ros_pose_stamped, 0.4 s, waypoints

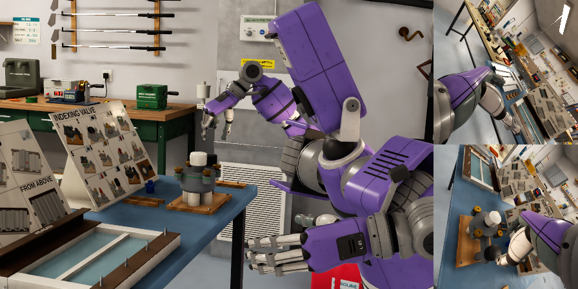R 159 -567 1074, 4 -21 -98, 98 18 0, 34, tips 15 13 124, 15 81 126, 6 43 74, -10 41 66. L 421 283 1081, 33 -93 -18, -92 -36 17, 96, tips 15 12 123, 21 -106 124, 4 -106 125, -13 -107 122. Base. Camera 853 1019 1373, -40 -90 -18, -92 40 3
right_pose: {position: {x: 0.1595, y: -0.5672, z: 1.0736}, orientation: {x: 0.636, y: 0.764, z: -0.068, w: 0.085}}
right_gripper: {position: 0.0345}
right_thumb: {thumb_x: 0.0152, thumb_y: 0.0127, thumb_z: 0.1242}
right_index: {index_x: 0.0152, index_y: 0.0809, index_z: 0.1257}
right_middle: {middle_x: 0.0061, middle_y: 0.0435, middle_z: 0.0739}
right_ring: {ring_x: -0.0100, ring_y: 0.0405, ring_z: 0.0660}
left_pose: {position: {x: 0.4207, y: 0.2834, z: 1.0812}, orientation: {x: 0.663, y: -0.386, z: 0.490, w: 0.414}}
left_gripper: {position: 0.0960}
left_thumb: {thumb_x: 0.0150, thumb_y: 0.0120, thumb_z: 0.1231}
left_index: {index_x: 0.0211, index_y: -0.1056, index_z: 0.1242}
left_middle: {middle_x: 0.0040, middle_y: -0.1062, middle_z: 0.1253}
left_ring: {ring_x: -0.0126, ring_y: -0.1069, ring_z: 0.1215}
base: {forward: 0.0000, left: 0.0000, turn_left: 0.000}

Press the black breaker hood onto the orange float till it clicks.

right_pose: {position: {x: 0.1488, y: -0.5014, z: 1.1176}, orientation: {x: 0.637, y: 0.763, z: -0.069, w: 0.081}}
right_thumb: {thumb_x: 0.0151, thumb_y: 0.0128, thumb_z: 0.1242}
right_index: {index_x: 0.0151, index_y: 0.0811, index_z: 0.1257}
right_middle: {middle_x: 0.0062, middle_y: 0.0433, middle_z: 0.0738}
right_ring: {ring_x: -0.0100, ring_y: 0.0404, ring_z: 0.0653}
left_pose: {position: {x: 0.4206, y: 0.2835, z: 1.0811}, orientation: {x: 0.663, y: -0.386, z: 0.490, w: 0.414}}
base: {forward: 0.0003, left: 0.0003, turn_left: 0.000}
